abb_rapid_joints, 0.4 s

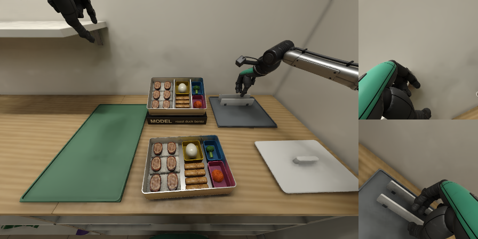R joints 104 50 -91 76 74 -61 29, 673 -302 102, -1 -3 -100, 100 0 -1, 20, tips 15 29 124, 23 63 125, 7 64 125, -10 40 65, -21 39 59. L joints 132 68 -87 124 57 -71 60, 534 217 365, 59 1 -81, -81 0 -59, 26, tips 15 -19 125, 15 -75 125, 7 -43 74, -10 -41 66, -21 -39 60. Torso joints 223. Base. Head 0 34. Camera 154 -1 399, 74 0 -68, -1 -100 0
T_ROB_R: MoveAbsJ [103.8,50.1,-91.4,75.9,73.7,-61.4,29.4], vmax, fine, tool0;
T_ROB_R: g_MoveTo 19.8;
T_ROB_R: Set_thumb [15.1,28.6,124.0];
T_ROB_R: Set_index [23.5,63.1,125.1];
T_ROB_R: Set_middle [6.6,63.7,125.2];
T_ROB_R: Set_ring [-10.2,40.3,65.2];
T_ROB_R: Set_little [-21.3,39.1,58.7];
T_ROB_L: MoveAbsJ [131.6,68.5,-87.1,123.5,57.1,-70.8,60.3], vmax, fine, tool0;
T_ROB_L: g_MoveTo 25.6;
T_ROB_L: Set_thumb [15.0,-18.5,124.5];
T_ROB_L: Set_index [14.9,-74.8,125.2];
T_ROB_L: Set_middle [6.5,-43.4,74.1];
T_ROB_L: Set_ring [-10.1,-40.6,65.6];
T_ROB_L: Set_little [-21.2,-38.9,59.8];
Set_torso [222.9];
Set_base [0.0,0.0,0.0];
Set_head [-0.3,33.8];

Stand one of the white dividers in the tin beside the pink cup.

T_ROB_R: MoveAbsJ [100.7,47.0,-89.8,66.8,76.9,-57.2,24.1], vmax, fine, tool0;
T_ROB_R: g_MoveTo 15.5;
T_ROB_R: Set_thumb [15.1,31.2,124.0];
T_ROB_R: Set_index [23.5,62.8,124.6];
T_ROB_R: Set_middle [6.6,62.1,125.2];
T_ROB_R: Set_ring [-10.2,40.2,64.5];
T_ROB_R: Set_little [-20.5,39.0,58.7];
T_ROB_L: g_MoveTo 25.9;
T_ROB_L: Set_thumb [15.0,-18.3,124.5];
T_ROB_L: Set_index [14.9,-74.5,125.2];
T_ROB_L: Set_middle [6.5,-43.5,74.3];
T_ROB_L: Set_ring [-10.2,-40.6,65.1];
T_ROB_L: Set_little [-20.8,-38.8,59.9];
Set_base [0.0,-0.2,0.0];
